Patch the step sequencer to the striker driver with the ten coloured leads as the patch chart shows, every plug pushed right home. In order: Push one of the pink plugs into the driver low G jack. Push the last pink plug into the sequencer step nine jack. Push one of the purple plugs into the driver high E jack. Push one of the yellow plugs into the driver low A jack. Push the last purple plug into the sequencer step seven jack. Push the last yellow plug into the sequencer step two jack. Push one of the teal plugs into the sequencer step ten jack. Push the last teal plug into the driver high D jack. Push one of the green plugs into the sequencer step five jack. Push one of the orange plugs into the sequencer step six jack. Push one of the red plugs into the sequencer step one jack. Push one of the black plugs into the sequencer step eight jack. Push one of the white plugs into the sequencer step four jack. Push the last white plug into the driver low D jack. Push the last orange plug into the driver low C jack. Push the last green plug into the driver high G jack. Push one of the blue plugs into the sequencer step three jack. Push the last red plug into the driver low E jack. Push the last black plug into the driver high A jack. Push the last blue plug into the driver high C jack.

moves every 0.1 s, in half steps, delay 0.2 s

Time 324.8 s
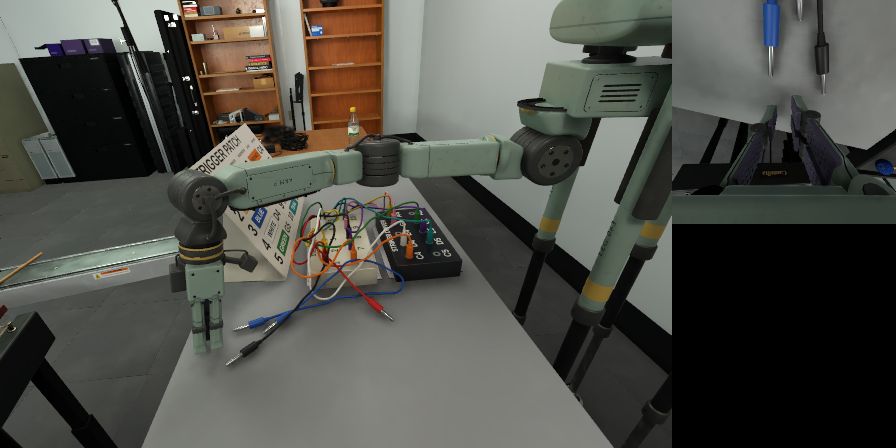C530 R439602345486597479547488413018e519553416

R529484529476506514500e510534621
R530492527474506515500
R524498523475504512500
R518504517482502509500
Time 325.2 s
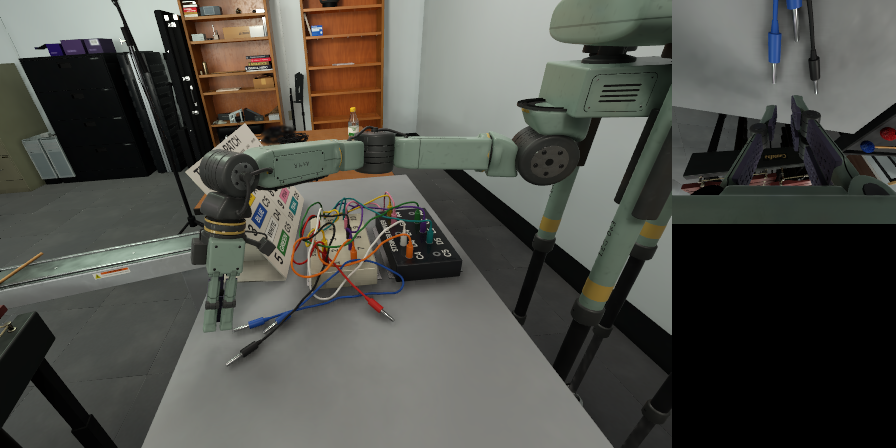C530 R445596350475591466545480413018e521558439

R510506509
R505504502496500502500
hold
hold
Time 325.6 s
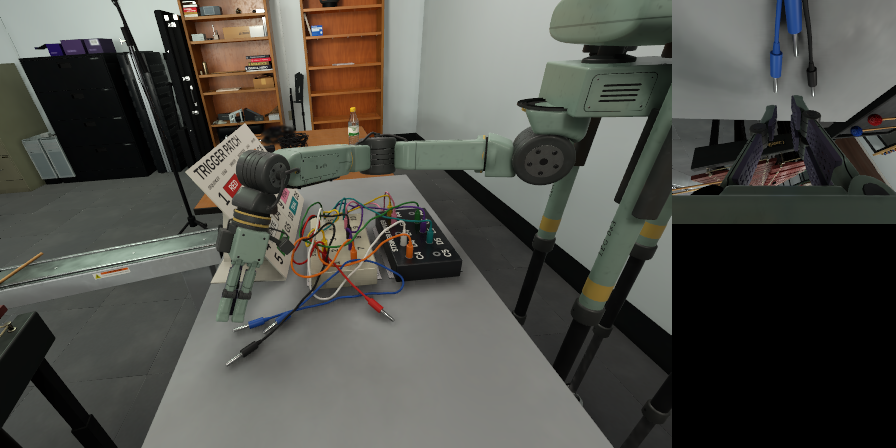C530 R448597353469585458545474415018e524562448

R498500501
hold
hold
hold
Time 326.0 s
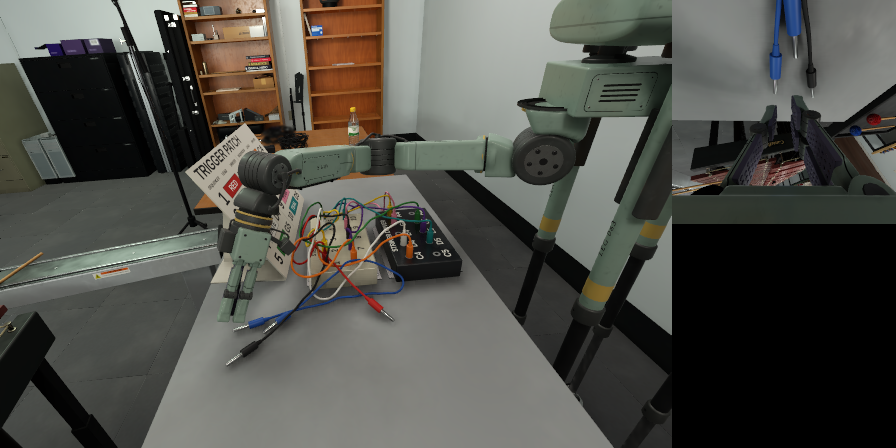C530 R448597353469585457545473415018e524562448

R505514511500508500500
R508528520500516500500
R507534517
R505530502
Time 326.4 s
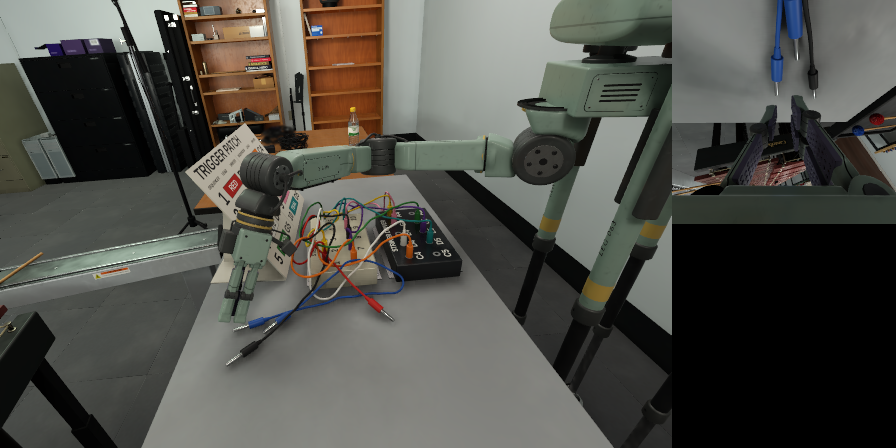C530 R449600355467585459541473413018e525563450

R502524495502502499500
R502518495
R501510497500500500500
R503506501
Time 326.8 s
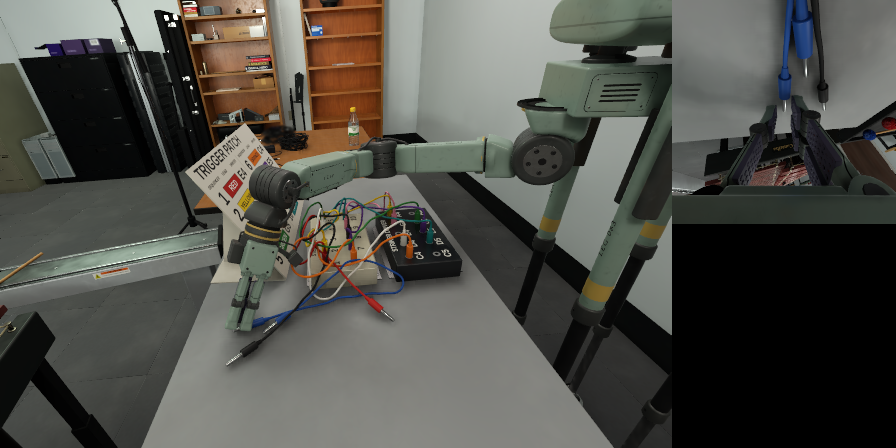C530 R450604355466585460538474412018e525565451

R510502504
R521500509
R527500513
R527500513
